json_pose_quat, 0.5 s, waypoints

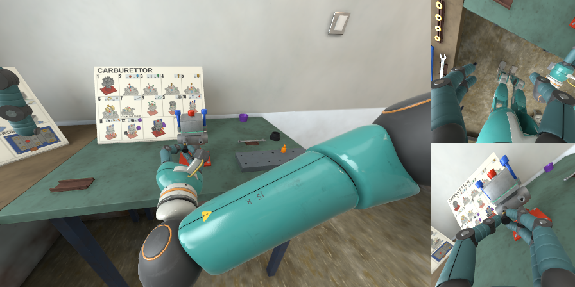R 523 21 89, 100 0 0, -1 -82 -57, 6, tips 0 -10 145, 12 13 146, -12 12 146. L 370 239 221, 0 -1 -100, 35 -94 1, 95, tips 0 56 146, 12 -55 147, -12 -56 147. Base. Head -9 29. Camera 198 -14 282, 87 -13 -48, -15 -99 0
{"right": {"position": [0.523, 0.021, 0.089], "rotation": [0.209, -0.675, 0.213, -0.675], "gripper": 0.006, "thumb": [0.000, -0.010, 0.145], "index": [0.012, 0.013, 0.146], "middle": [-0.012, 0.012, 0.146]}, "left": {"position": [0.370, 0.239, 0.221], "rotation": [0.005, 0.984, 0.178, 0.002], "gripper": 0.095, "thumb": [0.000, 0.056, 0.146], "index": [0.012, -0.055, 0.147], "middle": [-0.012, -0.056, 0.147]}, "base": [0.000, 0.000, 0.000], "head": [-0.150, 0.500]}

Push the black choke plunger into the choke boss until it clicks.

{"right": {"position": [0.530, 0.021, 0.089], "gripper": 0.000, "thumb": [0.000, 0.001, 0.140], "index": [0.012, 0.003, 0.143], "middle": [-0.012, 0.003, 0.143]}, "head": [-0.147, 0.499]}
